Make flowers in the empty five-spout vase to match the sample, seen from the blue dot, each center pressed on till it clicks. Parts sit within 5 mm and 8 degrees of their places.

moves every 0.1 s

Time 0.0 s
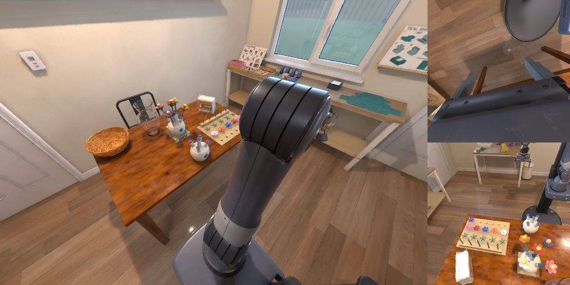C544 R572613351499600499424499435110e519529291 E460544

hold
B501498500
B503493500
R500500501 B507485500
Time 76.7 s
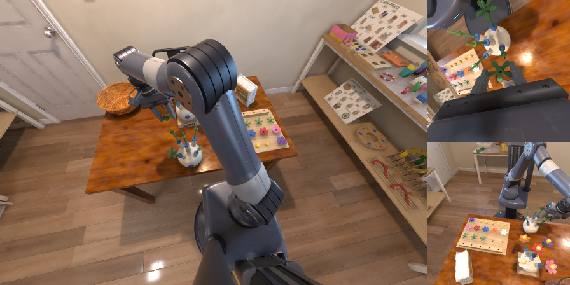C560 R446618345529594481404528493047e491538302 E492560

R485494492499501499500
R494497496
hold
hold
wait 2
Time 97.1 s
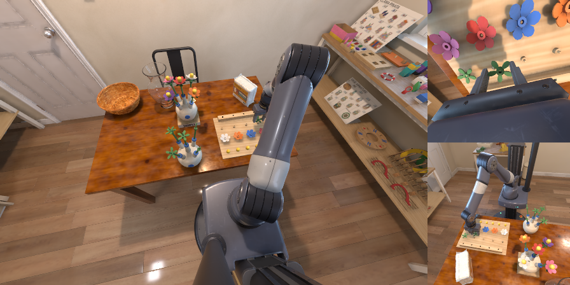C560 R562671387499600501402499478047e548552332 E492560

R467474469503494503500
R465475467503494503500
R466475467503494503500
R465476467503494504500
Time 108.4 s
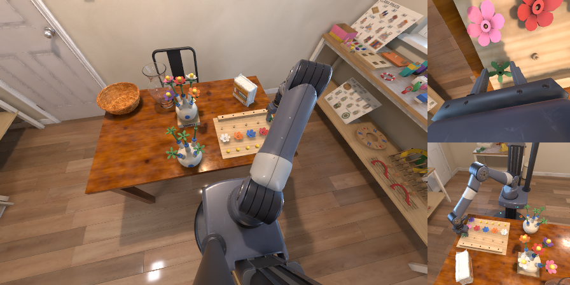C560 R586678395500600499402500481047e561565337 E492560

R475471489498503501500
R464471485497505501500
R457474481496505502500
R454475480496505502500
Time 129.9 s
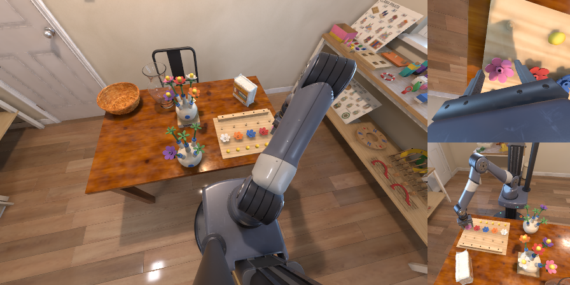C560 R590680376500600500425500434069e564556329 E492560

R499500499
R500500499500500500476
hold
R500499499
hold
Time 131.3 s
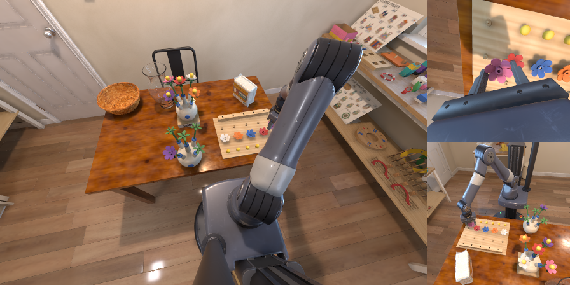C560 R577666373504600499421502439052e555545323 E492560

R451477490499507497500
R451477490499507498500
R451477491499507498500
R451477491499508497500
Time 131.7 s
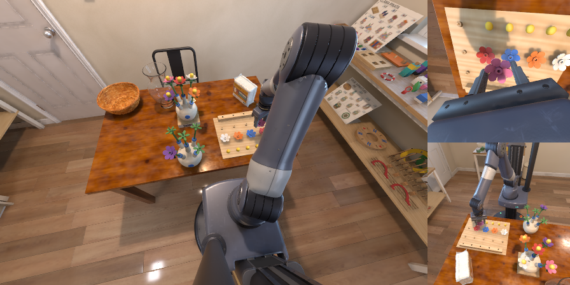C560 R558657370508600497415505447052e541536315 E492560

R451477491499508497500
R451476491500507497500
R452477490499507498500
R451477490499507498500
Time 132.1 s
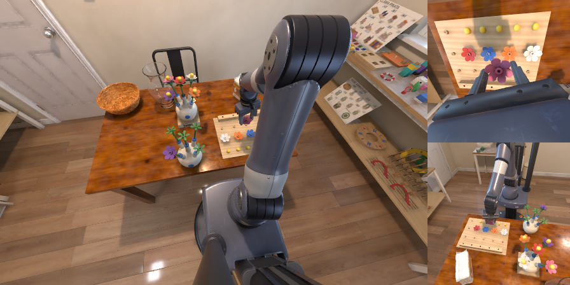C560 R535646365513599495410510458052e530531307 E492560

R450477491499507497500
R451477491499507497500
R452477491499508498500
R451477491499508498500
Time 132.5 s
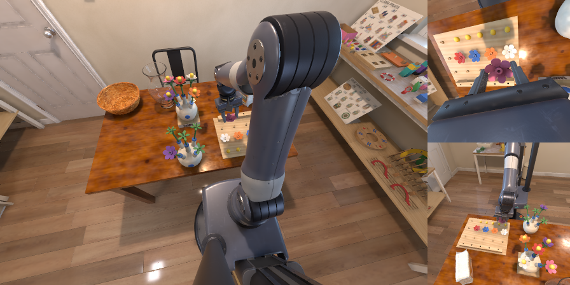C560 R513636361518598492406515469052e521528300 E492560

R451477491499507498500
R451477491499507498500
R452477490499507497500
R451478490499508497500
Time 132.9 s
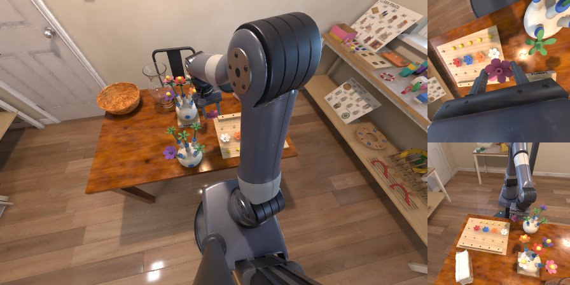C560 R492626357522597489404520479052e514528297 E492560

R451480491499508497500
R450482491499507497500
R450485490499507498500
R450485490499508498500
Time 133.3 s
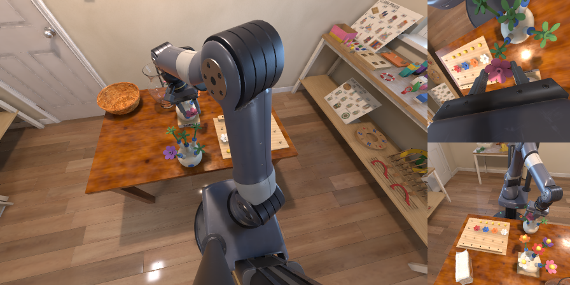C560 R470618353525596486403524490052e505531299 E492560

R449485490498508497500
R449485490499508497500
R454486490499507497500
R459487491499506498500
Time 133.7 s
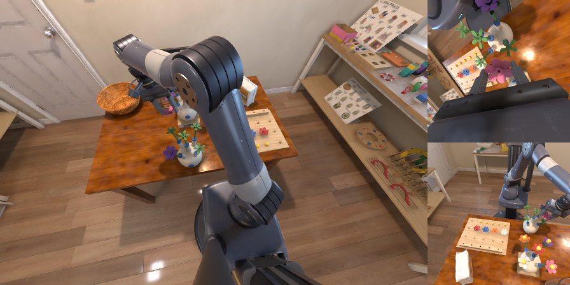C560 R448612349529594481404529500052e493537302 E492560

R470491494499505499500
R482495496500503499500
R493497498
hold
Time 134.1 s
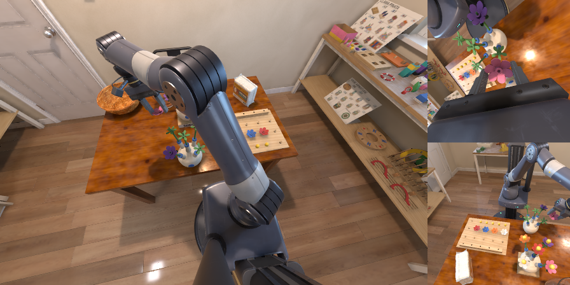C560 R441610347530593480405531504052e487541304 E492560

hold
hold
R501503497499500500500
R502507495
R504513493
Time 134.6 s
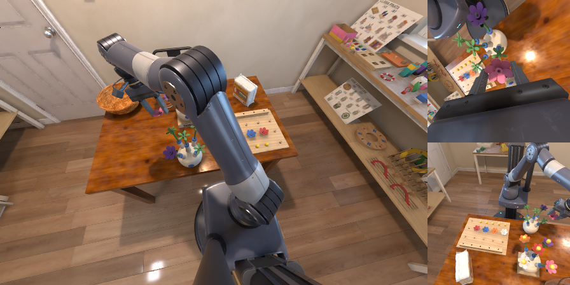C560 R441611346530593479405531503052e487541304 E492560

R506518492
R507522493
R508524494
R508521495
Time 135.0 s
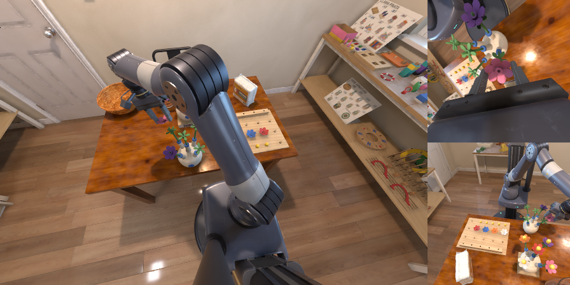C560 R443619344530593479405531503052e487540303 E492560

R506516496
R505511497
R504509497
R504509497
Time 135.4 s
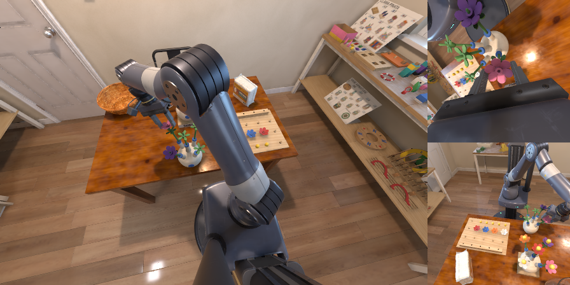C560 R446627342530593479405531503052e488540303 E492560

R504510497
R504509497
R503507498
R502504499
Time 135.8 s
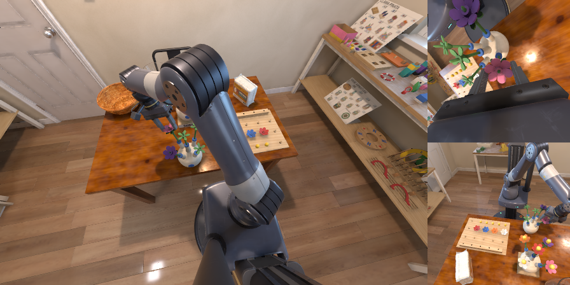C560 R447631341529593479405531503052e488540303 E492560

hold
hold
R502501499499500499512
hold
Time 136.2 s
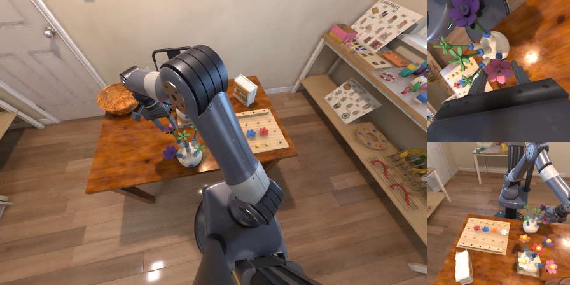C560 R447631341530593478405532503060e487540303 E492560

R501501499500500500500
R501499499
R501497500
R498488502
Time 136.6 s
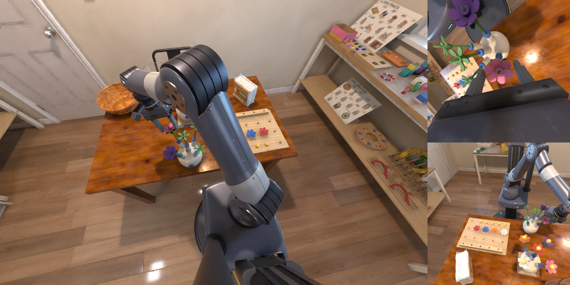C560 R447631341530593479405532503064e487541303 E492560

R498479504500500501505
R511474508501501501500
R528475511502502502500
R542482511503503503500
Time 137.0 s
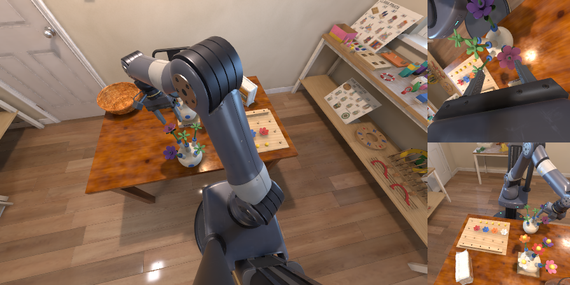C560 R454620345527594480404529506069e493537302 E492560

R551490511503503503500
R554498511503503503500
R554503512503503503500
R554507511503503503500
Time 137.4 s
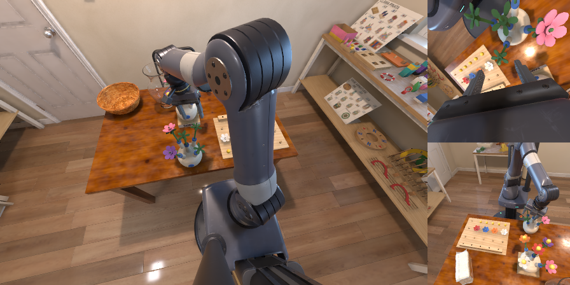C560 R474620350522596482404524511069e507530298 E492560

R555510511503503503500
R551516511503503503500
R548523511503503502500
R548527511503502502500
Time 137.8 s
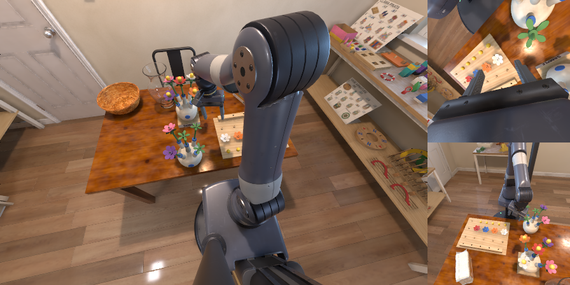C560 R499629355516598486403519517069e516527297 E492560

R548527510503502502500
R547527510503503502500
R547528510503503503500
R547528510503502503500
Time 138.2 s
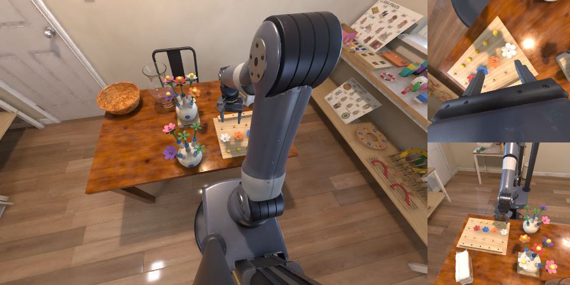C560 R516640359512599489403514521069e523528301 E492560

R547527510503502502500
R548528511504503502500
R547528510503503502500
R547527510503503502500
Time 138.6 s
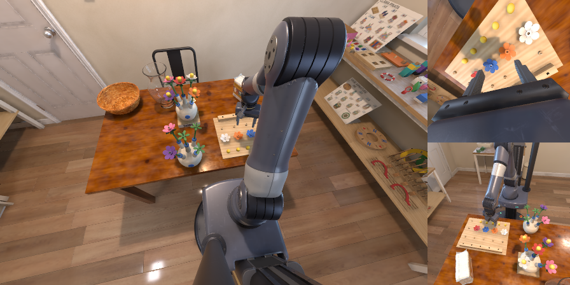C560 R537652364507599492404509526069e531532310 E492560

R547527511503502502500
R547528511503502503500
R547528511503503503500
R543525510503503502500
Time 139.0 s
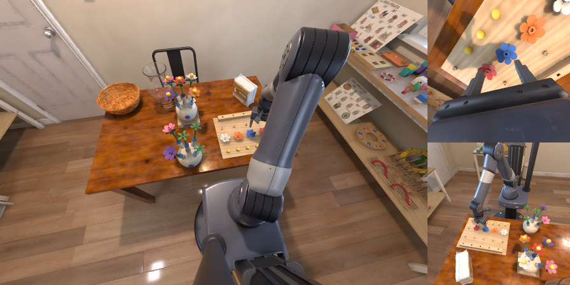C560 R560666369502600497405502530069e543539319 E492560

R539522509503502501500
R529516506502501501500
R517510503501501501500
R508504501
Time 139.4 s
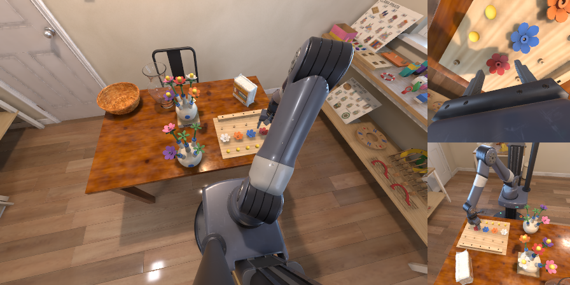C560 R570672371499600499405500532069e552546324 E492560

R502501500
hold
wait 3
R499499499
hold
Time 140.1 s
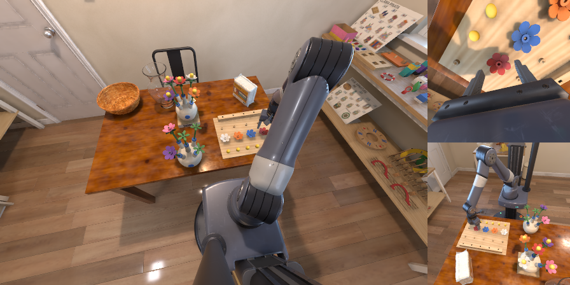C560 R570672371500600499405500532069e552546324 E492560

R499499499
hold
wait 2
R500503500
R500507500
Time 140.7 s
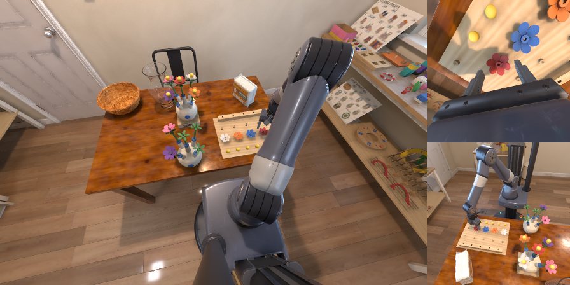C560 R570673371500600499405500532069e552546325 E492560

R500513499
R500516499
R500514499
R501509500
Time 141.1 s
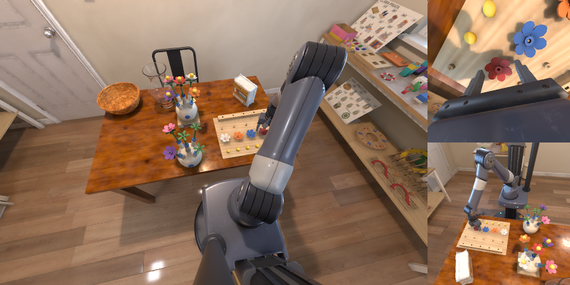C560 R570679371500600499405500532069e553550328 E492560

R500504500
hold
hold
R500499499501500500476
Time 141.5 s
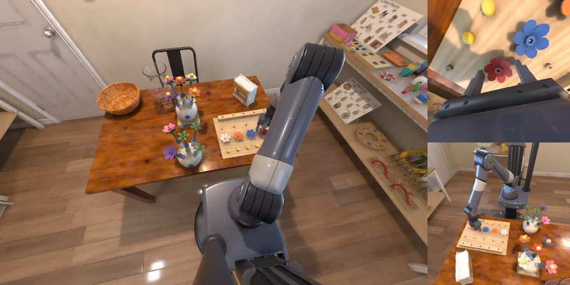C560 R570680371500600499405500532069e554550329 E492560

hold
hold
hold
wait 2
R500498500500500500492
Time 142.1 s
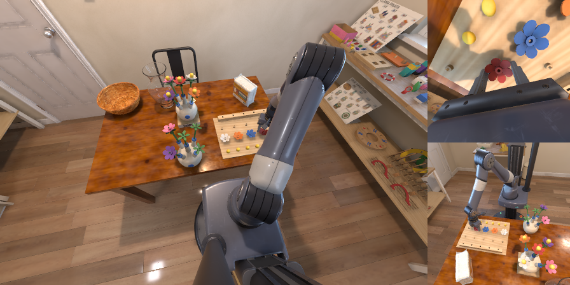C560 R570680371500600500405500532053e554550328 E492560

R500491500
R498482498
R488473494
R476467490
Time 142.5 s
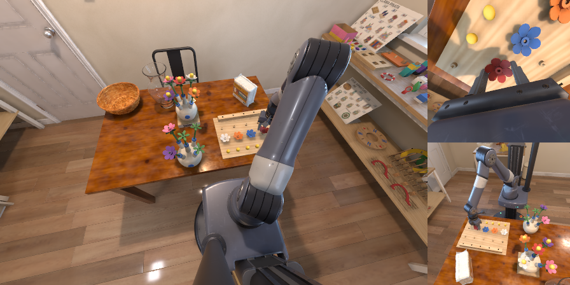C560 R568673370500600500405500532052e551545324 E492560

R465466486
R458468483
R455470483
R454470482
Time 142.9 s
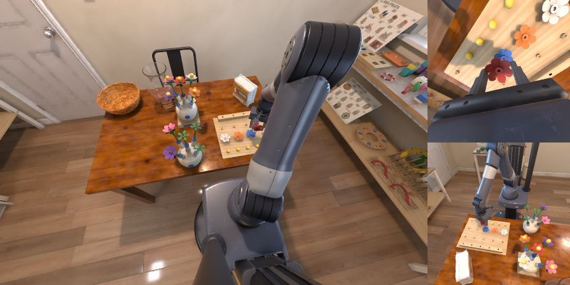C560 R551659364500600500405500532052e539534312 E492560

R455470482
R455470482
R455470483
R456470483
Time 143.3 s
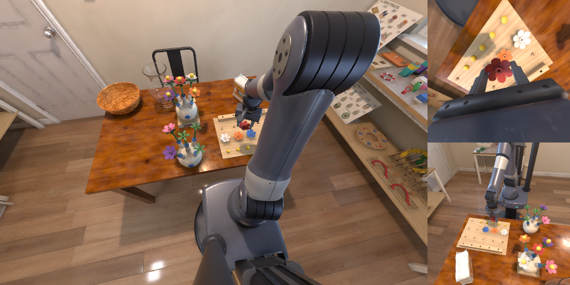C560 R531646356501600500405501532052e530526297 E492560

R455470483
R455470483
R455470482
R455470482
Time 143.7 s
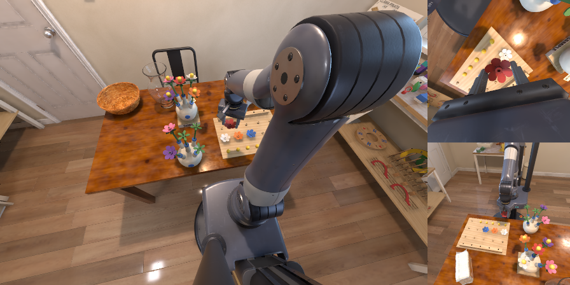C560 R512632349501600500405501532052e526523283 E492560

R456470483
R455469484
R455469483
R455470483
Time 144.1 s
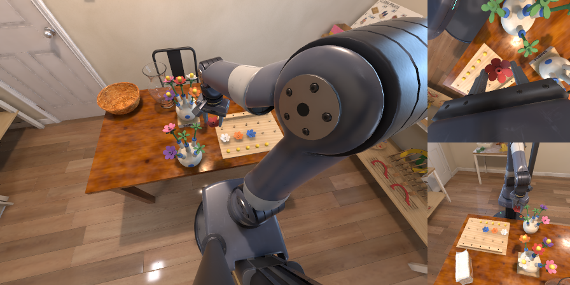C560 R492619341501600500405501532052e526521274 E492560

R455470483
R456470484
R458471485
R463475486
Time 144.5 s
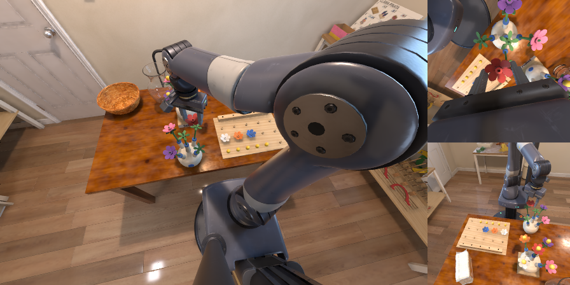C560 R473606334501600500405501532052e525521272 E492560

R473482490499500501500
R483488494
R492494497
hold
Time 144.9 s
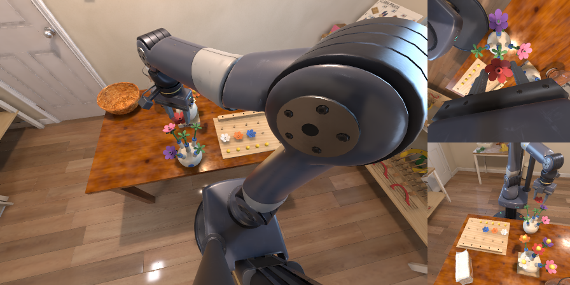C560 R465601331501600499405501532052e523522273 E492560

hold
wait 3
R502500501
hold
hold
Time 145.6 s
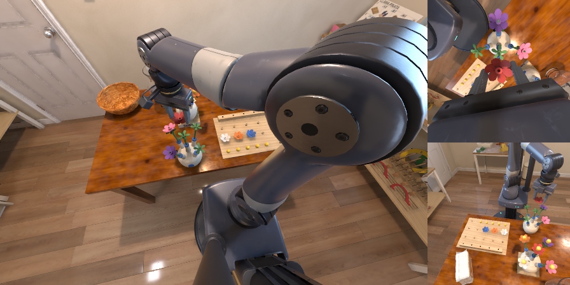C560 R465601331500600499405501532052e523522273 E492560

hold
R500503499
R499507497501501501500
R498514497
R498520497501500500500
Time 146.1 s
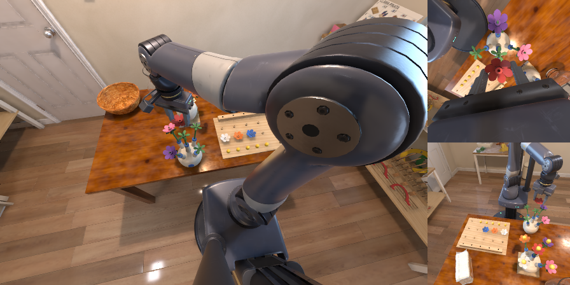C560 R465603330500600500406500533052e523522273 E492560

R499525498
R501526499
R501523500
R501517500
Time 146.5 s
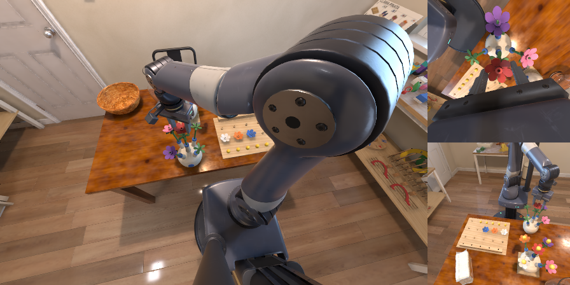C560 R464614330500600500405500533052e520522276 E492560

R501512500
R501510500
R501510500
R501511500
